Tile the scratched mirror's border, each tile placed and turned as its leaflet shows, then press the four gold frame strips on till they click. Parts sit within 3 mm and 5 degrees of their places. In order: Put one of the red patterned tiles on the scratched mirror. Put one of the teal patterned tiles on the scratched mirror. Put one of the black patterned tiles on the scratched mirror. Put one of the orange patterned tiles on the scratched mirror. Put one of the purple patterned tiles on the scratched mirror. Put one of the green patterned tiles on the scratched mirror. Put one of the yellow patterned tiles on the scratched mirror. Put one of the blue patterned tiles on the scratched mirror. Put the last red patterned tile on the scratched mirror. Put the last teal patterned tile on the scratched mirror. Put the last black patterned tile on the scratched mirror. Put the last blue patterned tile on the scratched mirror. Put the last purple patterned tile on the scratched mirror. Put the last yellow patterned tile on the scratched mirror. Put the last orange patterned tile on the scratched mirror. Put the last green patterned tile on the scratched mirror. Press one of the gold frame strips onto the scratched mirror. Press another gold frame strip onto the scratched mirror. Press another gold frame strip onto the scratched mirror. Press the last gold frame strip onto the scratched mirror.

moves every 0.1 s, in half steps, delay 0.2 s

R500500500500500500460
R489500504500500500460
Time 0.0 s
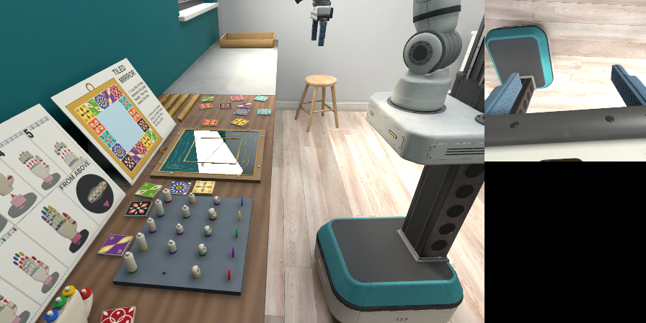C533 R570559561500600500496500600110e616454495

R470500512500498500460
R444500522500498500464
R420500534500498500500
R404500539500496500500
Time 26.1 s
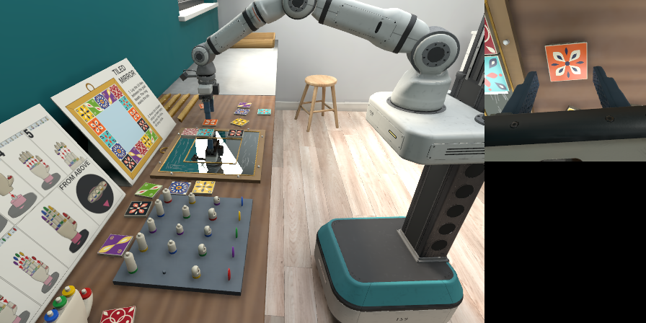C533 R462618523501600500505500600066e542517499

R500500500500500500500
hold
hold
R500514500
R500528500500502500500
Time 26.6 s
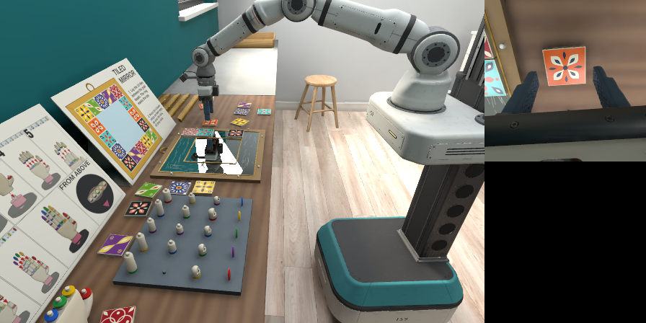C533 R462620523500600500505500600066e542519499

R502534501
R502526501
R500516500
R500510500500500500482
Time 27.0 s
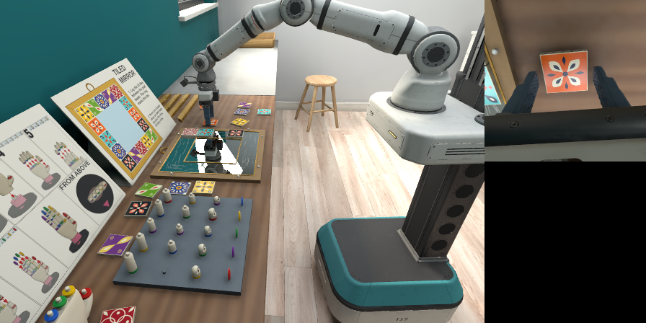C533 R462624523500600500506500600066e541522500

hold
R500502500
hold
hold
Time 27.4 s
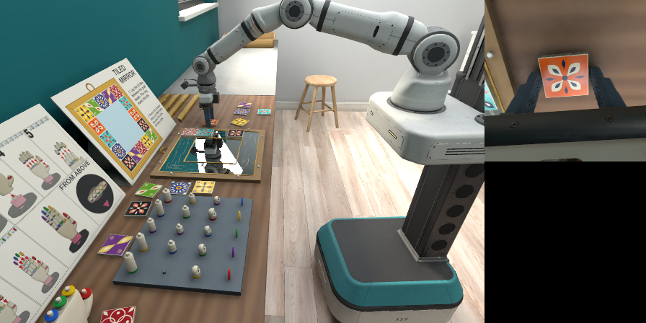C533 R462627523500600500506500600056e540524500

hold
R501500498500500500492
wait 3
R500480500
R503458492
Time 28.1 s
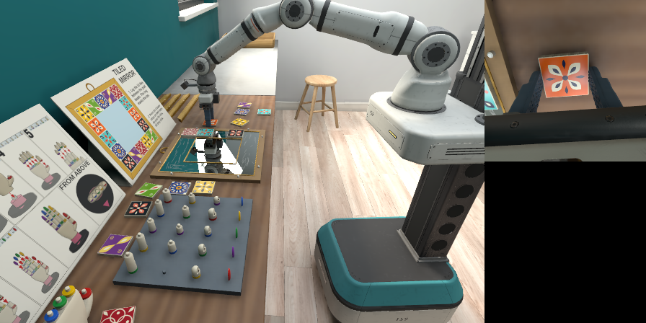C533 R462627523500600500506500600055e540524500

R514444465
R529448434500502500500
R540466410500504500500
R545484400
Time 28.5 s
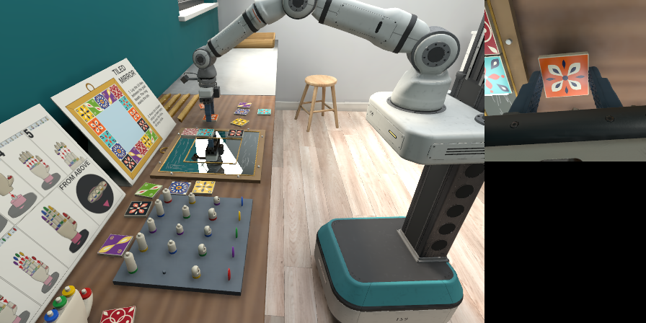C533 R464619519500600500506500600055e542517498

R543496406500502500500
R534500420
R525502446498502499500
R515502468
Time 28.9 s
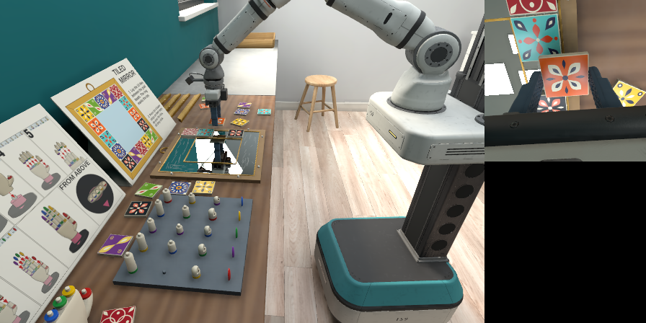C533 R472616501499600500508500600055e546502487

R505500487
hold
R500498500
hold
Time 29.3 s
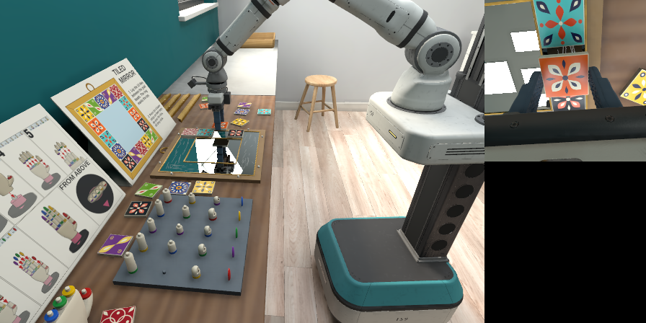C533 R475616493500600500509500600055e547499483

R502502501
R500512500
R500524500
R500526500
R500522500
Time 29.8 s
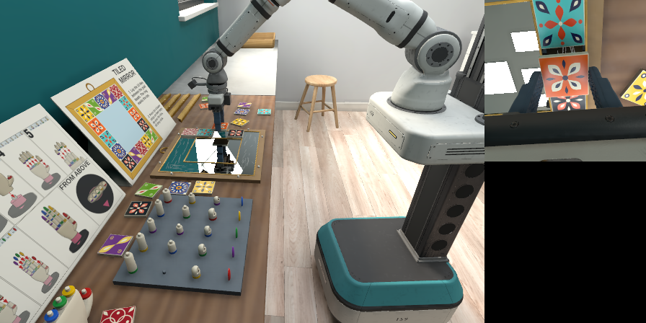C533 R475617493500600500509500600055e547500483

R500516500
R500516500
R500512500
hold
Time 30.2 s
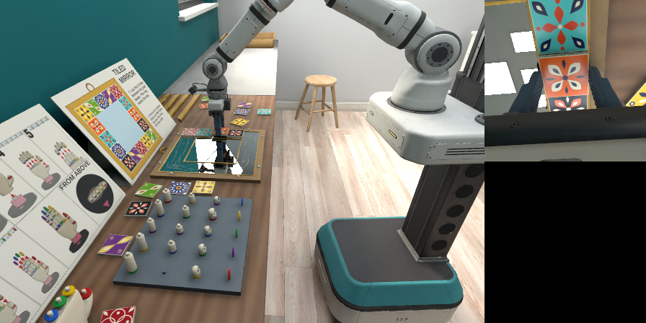C533 R475622493500600500509500600055e545503484

hold
R503500500
hold
R500500500
R500500500500500500511
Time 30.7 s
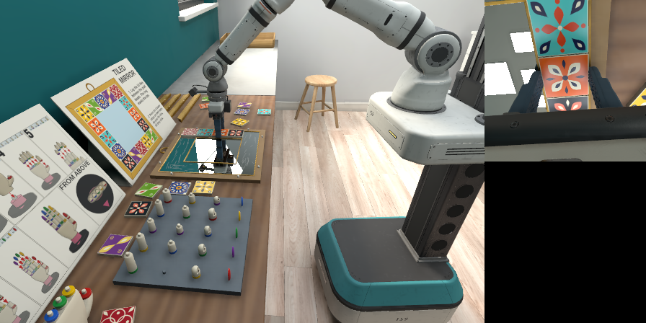C533 R475624493500600500509500600055e545504484

hold
hold
R500498500
hold
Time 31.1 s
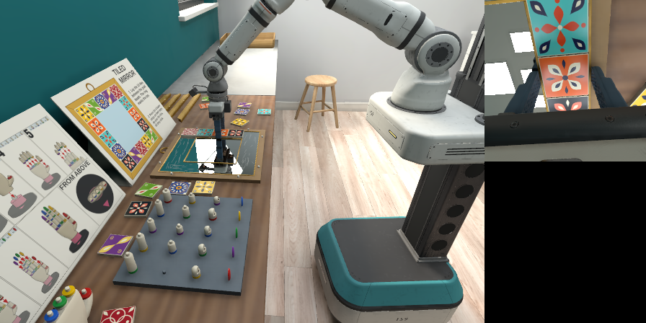C533 R475624493500600500509500600066e544504484

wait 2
R500482500500502500500
R504462501500506500500
R519440502500516500500
R539432502500526500500
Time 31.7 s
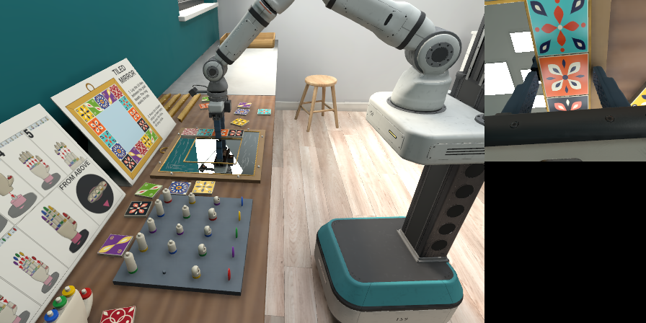C533 R475624493500600500509500600066e545503484

R563442504500534500500
R582462503500534500500
R592480503500534500500
R596490504501534498500
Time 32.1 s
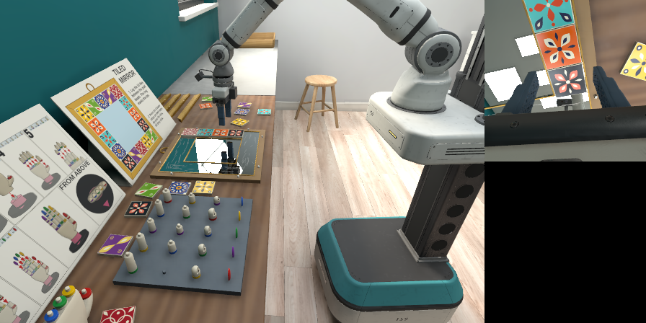C533 R483610493500600500526500597066e552491483

R598498505501534498500
R595500506498534499500
R595500506498534499500
R593498504501534498500
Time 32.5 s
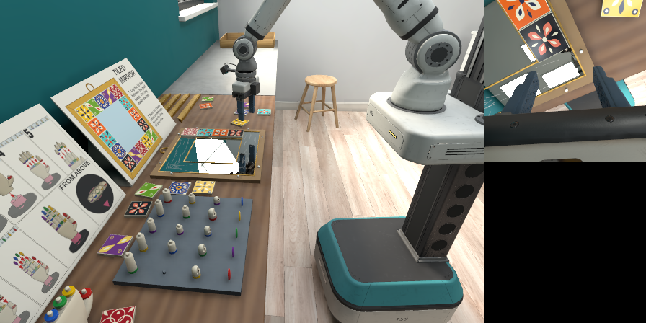C533 R500608494500600500546500589066e563479484

R580498504501530498500
R563498504500522500500
R536500503500512500500
hold
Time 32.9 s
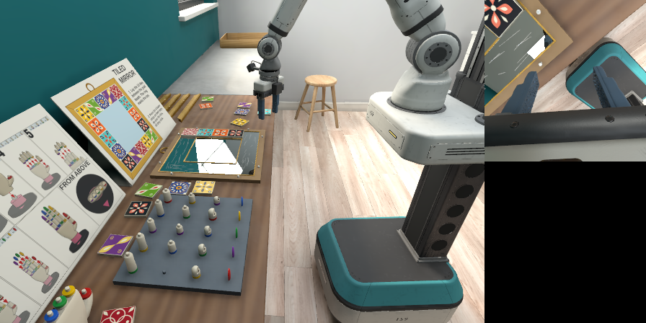C533 R519608495500600500566500575066e571472485

hold
hold
B499500501
B493500509
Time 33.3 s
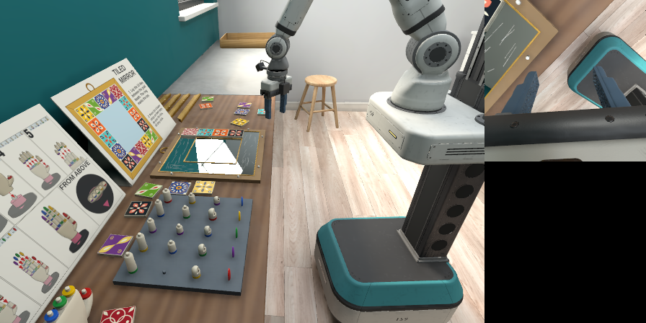C533 R526608496500600500572500569066e573470485

B482500525
R504498498 B469499545
B458499562
R500498497 B451499576
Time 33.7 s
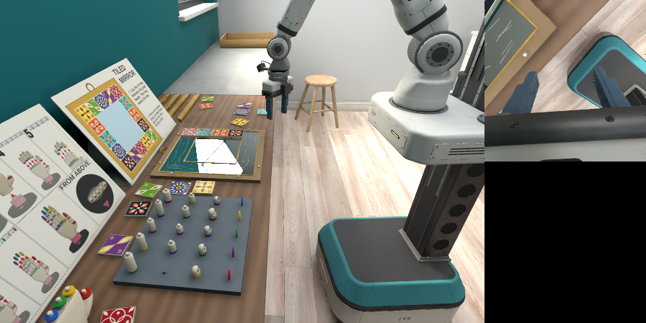C533 R528608494500600500571500571066e576470484

R500500497 B449499588
B451499591
B458500589
R498500499 B467500581
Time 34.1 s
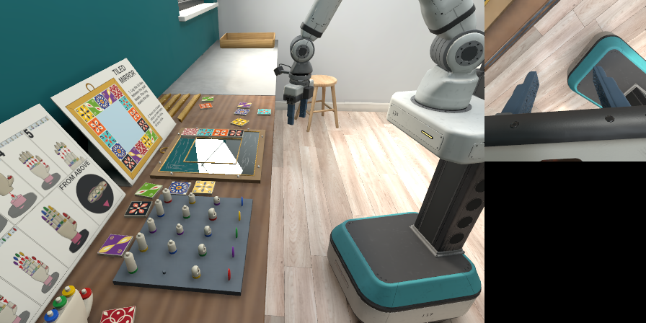C533 R546608481500600500561500579066e594470478

B480500566
hold
R498502503
hold
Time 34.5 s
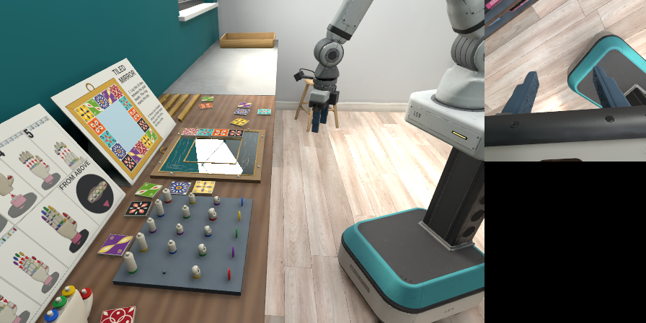C533 R560608467500600500550500587066e609470470

hold
R503498502
hold
hold
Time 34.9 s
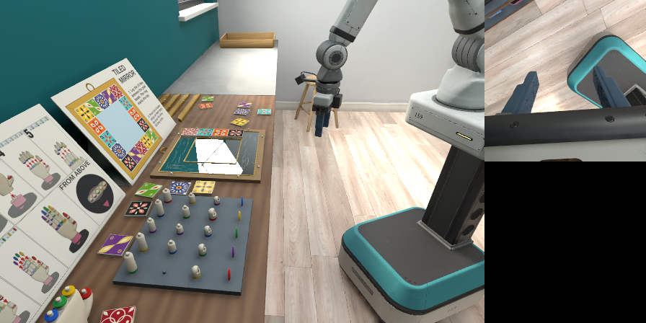C533 R560608462500600500546500589066e609470467

R500498500
hold
hold
B500500500
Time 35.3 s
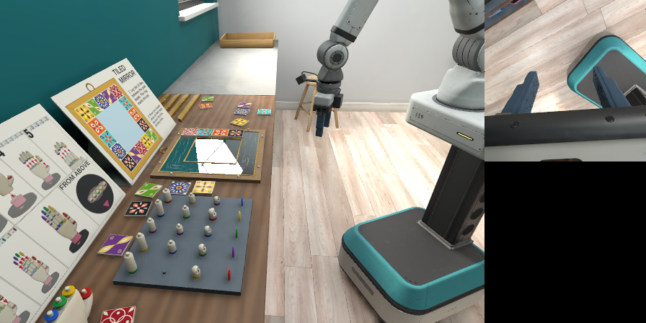C533 R561608462500600500546500589066e609470467

B502500502
B507500507
B514500514
B520500522
B525501530
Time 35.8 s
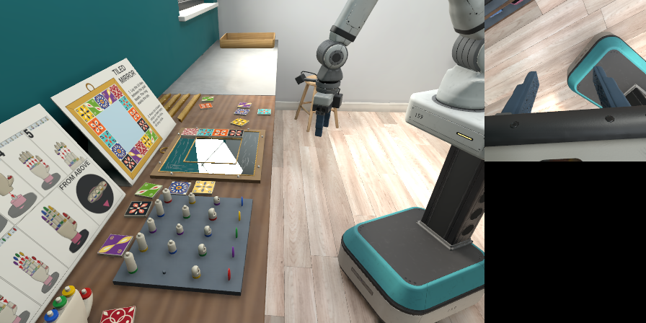C533 R560608462500600500546500589066e608470467

R501500498 B531502539
B537503545
B542503550
B545504554
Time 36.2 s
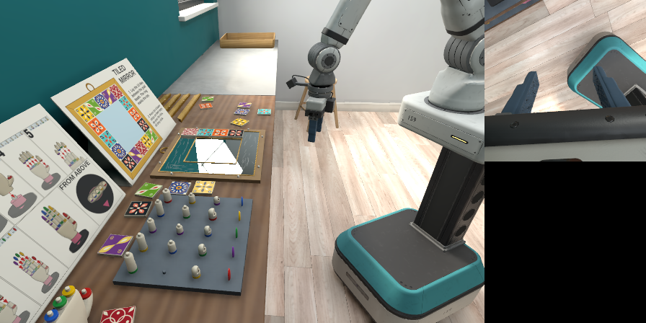C533 R552608451500600500540500591066e600470459

R500500500 B549505559
B551506560
B552507561
B553508559
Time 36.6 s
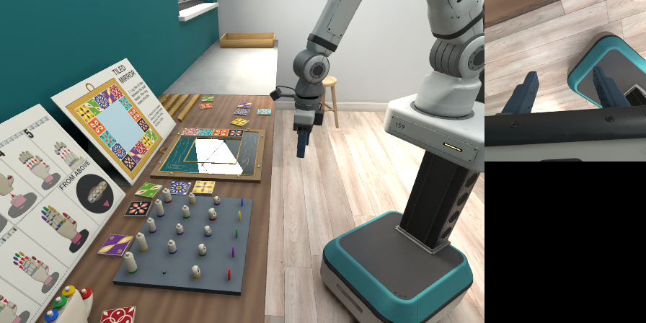C533 R539608428500600500529500596066e586470441

B554510555
B553511550
B552512547
B550514542
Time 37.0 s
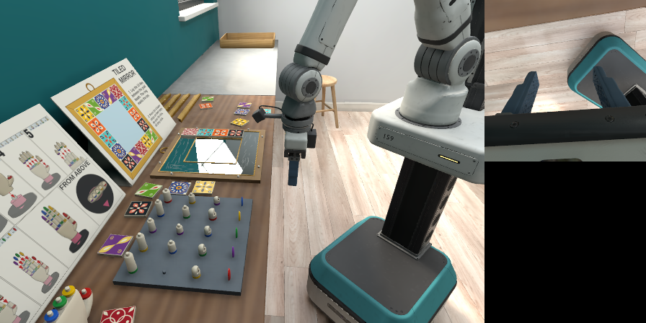C533 R528608396500600500512500599066e572470418

B547514539
B544515536
B540516531
B534517527
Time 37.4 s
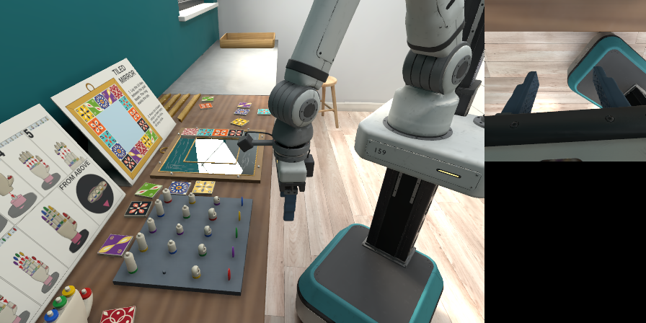C533 R522608367500600500498500600066e562470395

B527517521
B521519512
B515520505
B509520497
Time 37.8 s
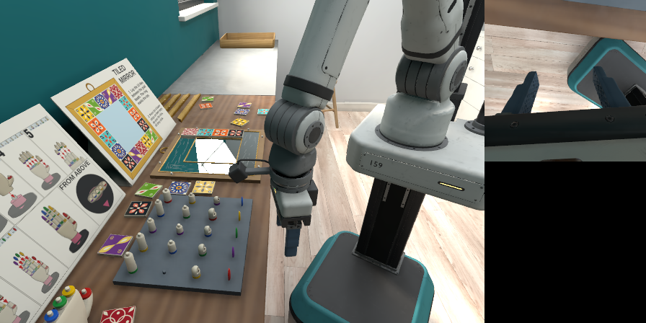C533 R520608346500600500488500599066e557470378

hold
R500498503
hold
hold
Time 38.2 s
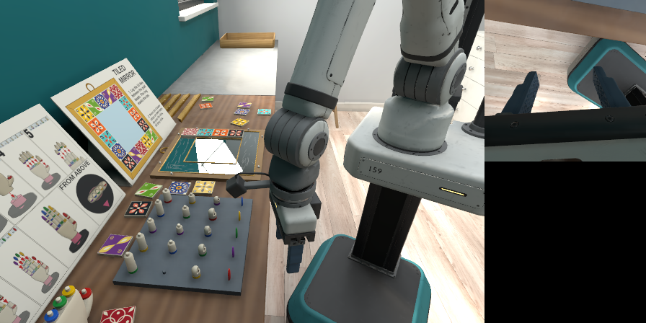C533 R519608340500600500485500599066e555470373

hold
hold
hold
hold
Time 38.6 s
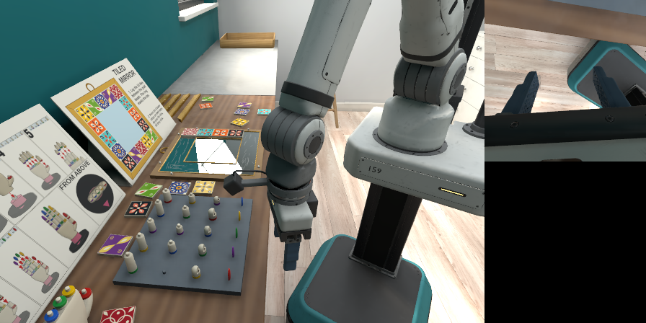C533 R518608341500600500486500599066e555470373

R490484503500502500500 B500500500
R475472506
R444474510500504500500
R418484520500508500500
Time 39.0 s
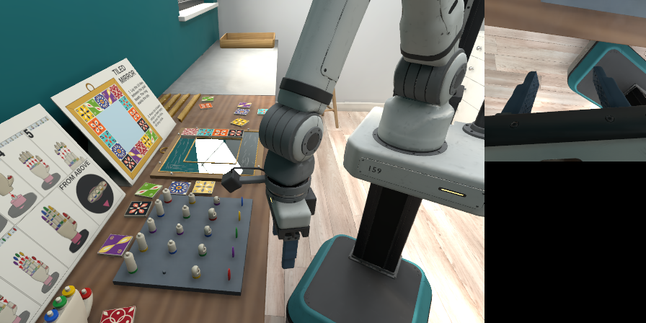C533 R516606341500600500487500599066e555470373

R400492524500508500500
R396498523500508500500
R397500521500508500500
R399500522500508500500
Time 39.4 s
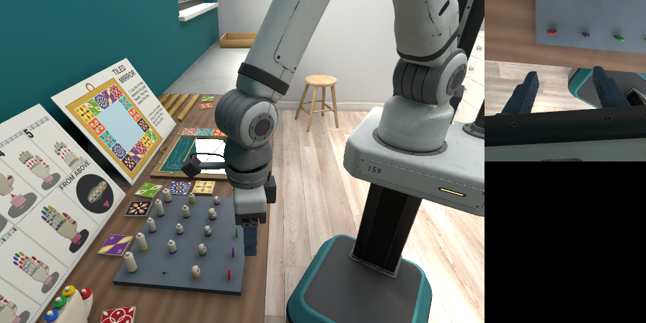C533 R502603344500600500491500600066e549471377

R397500524502508501500
R397500524502508501500
R396500523500508500500
R397502521500508500500
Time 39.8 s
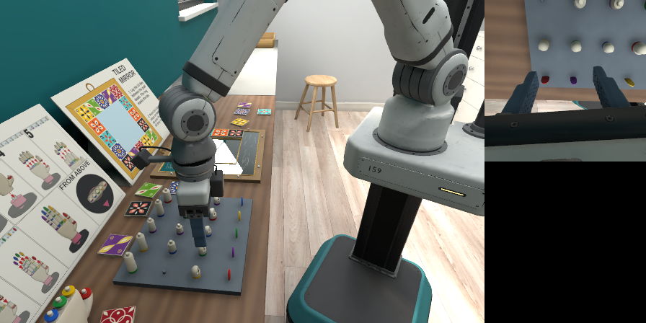C533 R478603350500600500497500600066e539478380

R397502521499506502500
R399500522500506503500
R397500524500508503500
R397506521500508500500
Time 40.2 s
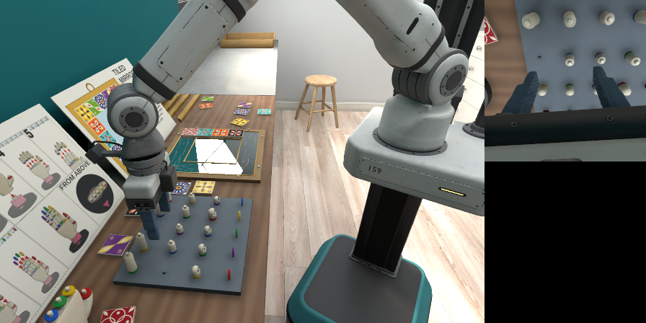C533 R459603354501600500502500600066e527489383

R403524520500508500500
R415544518500508500500
R446564514500506503500
R475572506500504503500
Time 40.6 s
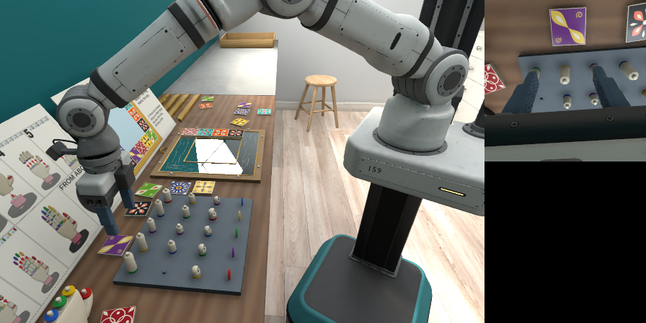C533 R436606359501600500508500600066e516504385

R494556501
R500534500
R500514500
hold
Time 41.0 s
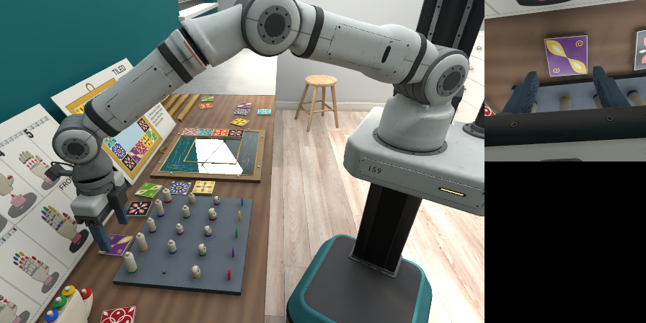C533 R431618360500600500511500599066e510518385

hold
hold
R491512505
R483524509498502499500
R484534508
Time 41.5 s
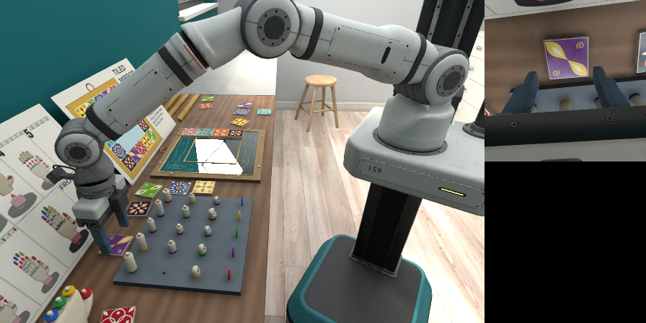C533 R430620360500600500511500599066e510519385

R493530502
R500520500
R500510500502500501482
R500506500
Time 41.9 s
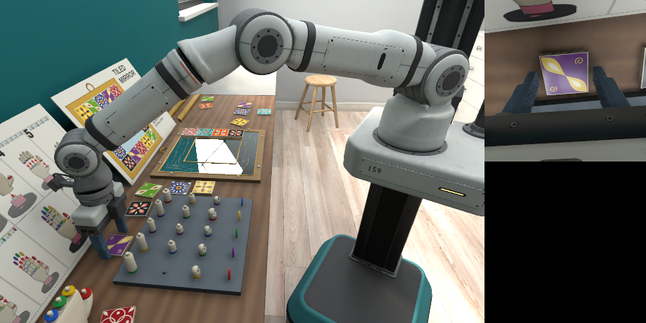C533 R428626361501600500512500599066e508526386

hold
hold
hold
hold
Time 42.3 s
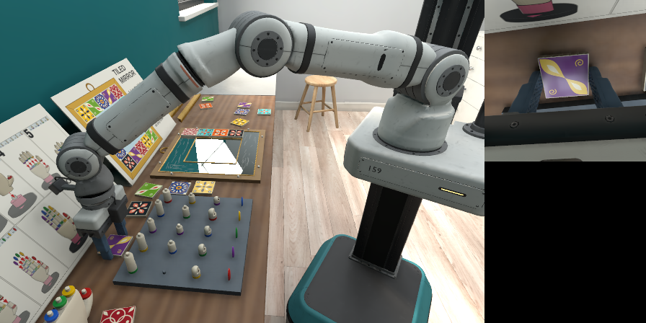C533 R428627361500600500512500599055e507527385

R500500500500500500492
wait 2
R500478503497496500500
R501458508497492500500
R504444536500480500500
R508450567501468498500
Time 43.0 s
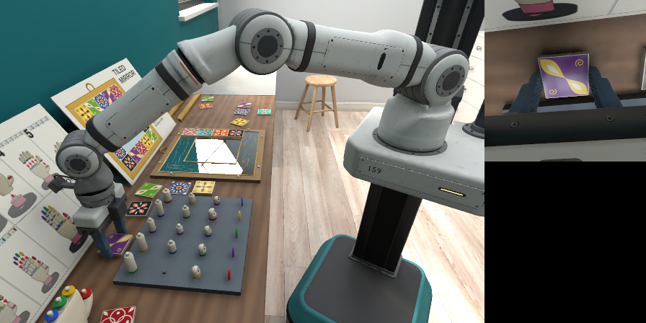C533 R428625361500600499510501600055e508526386

R509466593500462500500
R511484605500462500500
R513496609500460500500
R515500608501460498500
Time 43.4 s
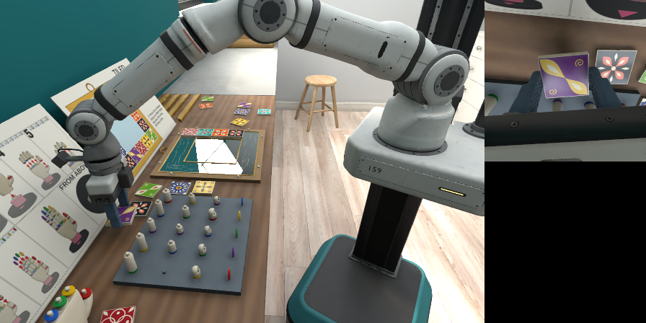C533 R429616376500600500487500599055e509515392

R515500608501460498500
R515498608500462500500
R516498609500462500500
R516500609500460500500
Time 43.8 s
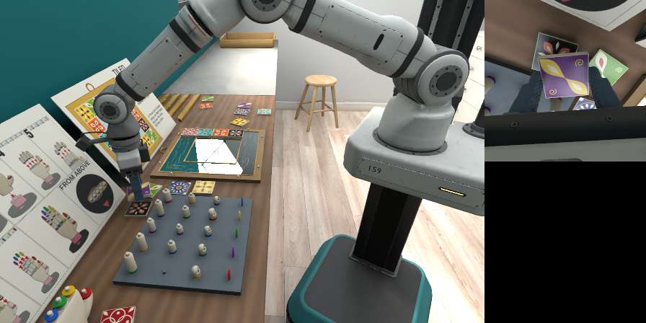C533 R432616399500600500459500591055e510508404

R516500609500460500500
R516500609500460500500
R517498608502460501500
R517498608502460501500
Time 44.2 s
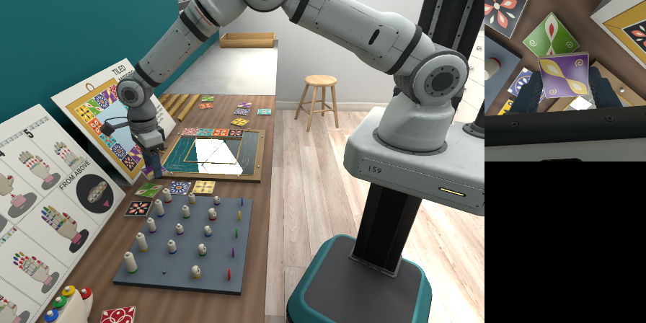C533 R436616422500600499435501576055e512505417

R517500608500460500500
R516500609501462498500
R516500609501462498500
R517498608500460500500
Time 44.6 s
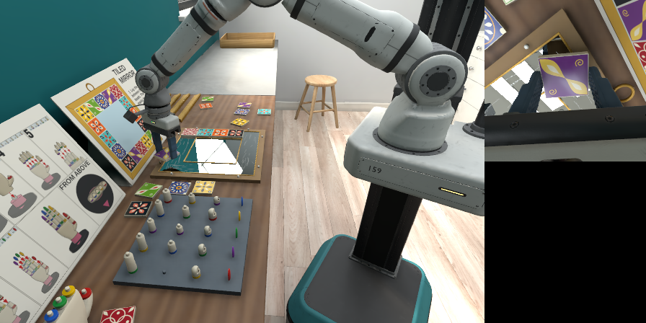C533 R439616442500600499418500557055e513504429

R517500608500460500500
R519502606500462500500
R517512592502466501500
R513520574502470501500
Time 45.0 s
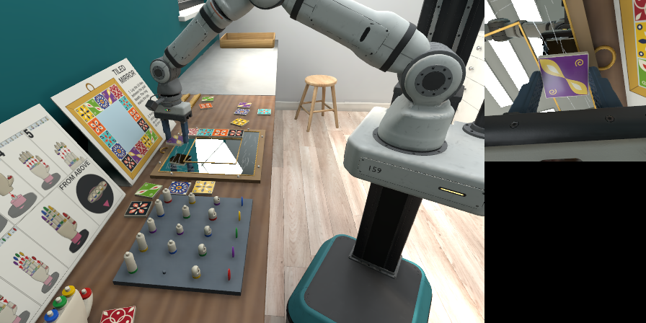C533 R442616465500600499405500532055e516506441

R508522545500478500500
R504522521500488500500
hold
hold
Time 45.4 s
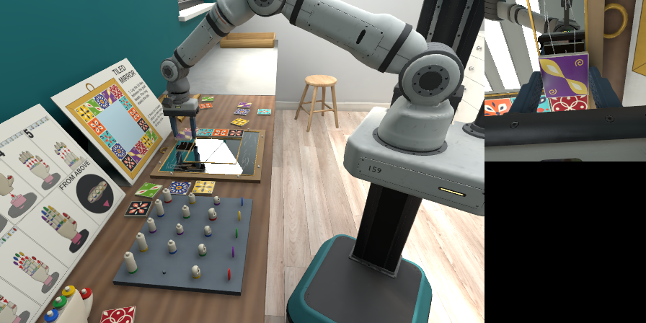C533 R445620481500600499400500510055e517510450

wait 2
R502500501
R502500504
R502502504
R500504503
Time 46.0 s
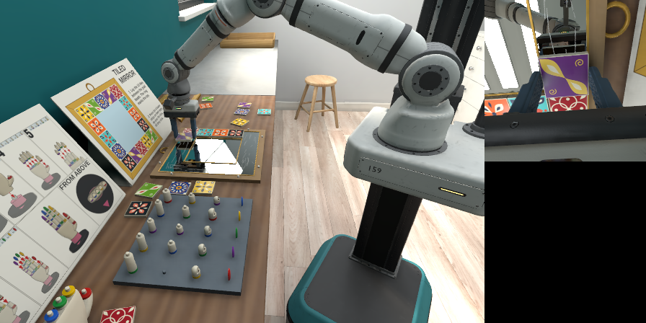C533 R445621481500600500400500509055e516511450

R500510500
R500514500
R500514500
R500508500
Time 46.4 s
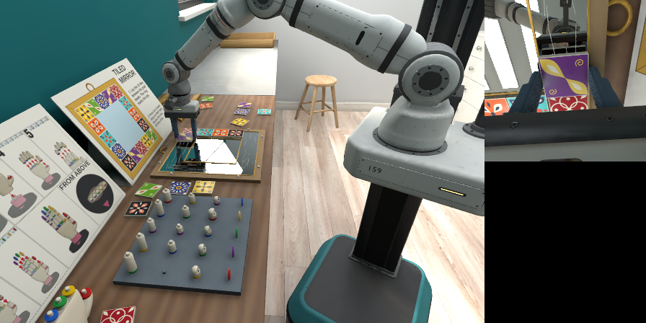C533 R445622482500600500400500509055e516512451

hold
hold
R500502500500500500511
hold
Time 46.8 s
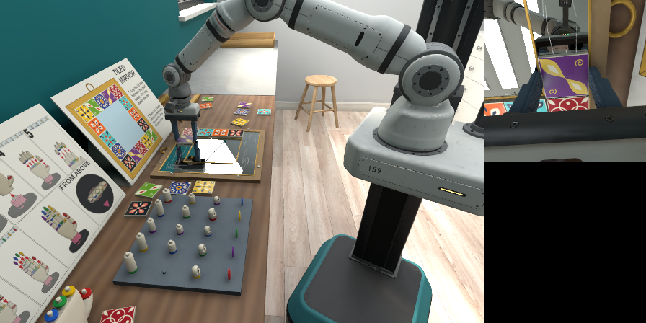C533 R445624482500600500400500509055e516513451

hold
hold
hold
hold
hold
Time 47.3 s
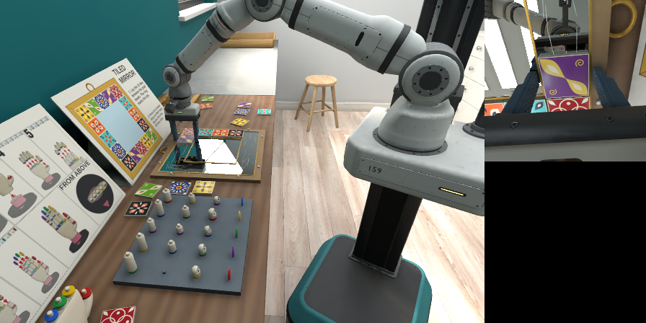C533 R445624482500600500400500509066e516513451

hold
R500478497
R499460489500502500495
R490456454500504500500
R484468416498506499500
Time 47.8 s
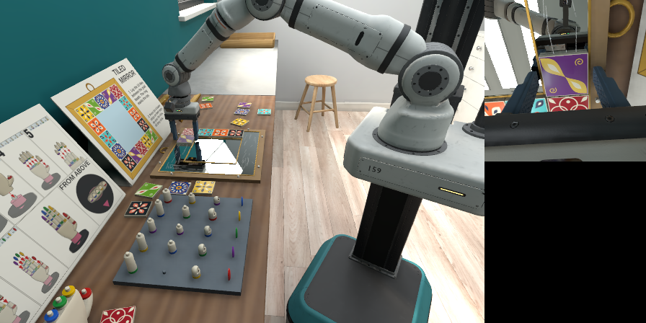C533 R445622481500600500400500509066e516512451

R480482393500508500500
R481494388500508500500
R479500387500508500500
R477500386500508500500
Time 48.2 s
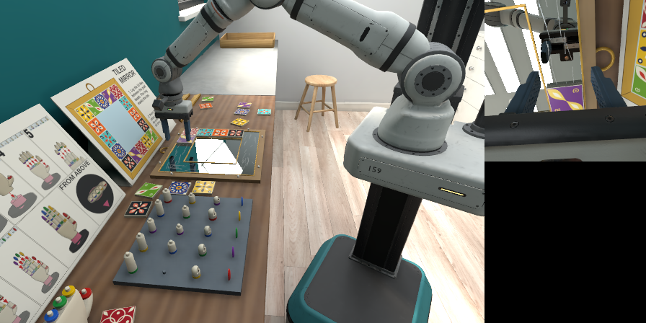C533 R442616464499600500401499514061e516506442

R479498387500508500500
R479498387498508499500
R478500389498508499500
R478502389500508500500
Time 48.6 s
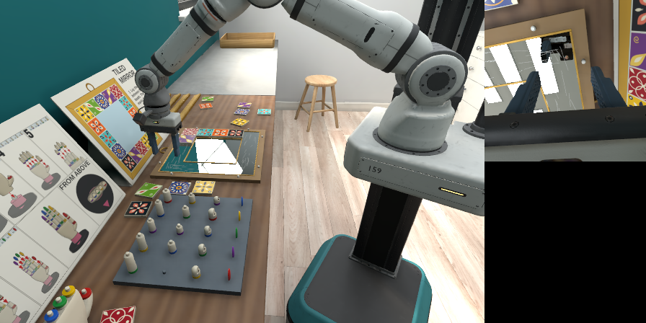C533 R438616440500600500402500520061e513504430

R482506397500506500500
R484510414500506500500
R489516446
R495518471
